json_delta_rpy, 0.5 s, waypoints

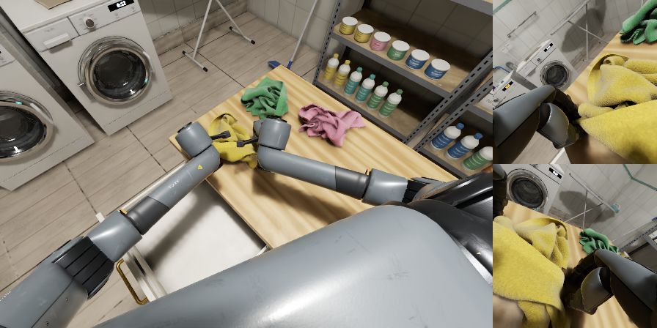R 525 -241 818, 0 0 -100, 96 -29 0, 24, tips 17 27 123, 25 67 125, 6 67 124, -14 65 121. L 588 -41 815, 0 -1 -100, -100 -9 0, 14, tips 18 -35 121, 25 -63 123, 6 -67 123, -14 -66 121. Base. Head -22 60. Camera 111 -25 1484, 46 -19 -87, -37 -93 0

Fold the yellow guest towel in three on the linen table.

{"right": {"position": {"x": -2.8, "y": 0.7, "z": -1.4}, "rotation": {"roll": 0.0, "pitch": 0.1, "yaw": 0.0}, "grip": 0.10, "thumb": {"thumb_x": 0.5, "thumb_y": 6.4, "thumb_z": 0.3}, "index": {"index_x": -0.4, "index_y": -7.0, "index_z": -0.3}, "middle": {"middle_x": 0.0, "middle_y": -6.2, "middle_z": -0.5}, "ring": {"ring_x": 0.2, "ring_y": -5.0, "ring_z": 0.0}}, "left": {"position": {"x": 0.5, "y": -1.9, "z": -3.2}, "rotation": {"roll": 0.0, "pitch": 0.1, "yaw": 0.0}, "grip": 0.00, "thumb": {"thumb_x": 2.3, "thumb_y": -21.1, "thumb_z": -7.4}, "index": {"index_x": -1.4, "index_y": 14.5, "index_z": -3.9}, "middle": {"middle_x": 0.0, "middle_y": 10.6, "middle_z": -2.2}, "ring": {"ring_x": 0.2, "ring_y": 7.0, "ring_z": 0.0}}}
